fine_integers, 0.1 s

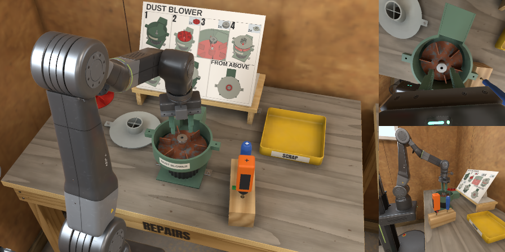R 449 -94 178, 0 0 -100, 37 -93 0, 40. Base. Camera -324 -365 997, 68 22 -70, 28 -96 -3
44916,-9371,17847,30810,5996,56,4000,0,0,0

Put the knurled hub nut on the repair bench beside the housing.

44872,-9393,17382,30808,6016,56,4000,0,8,5
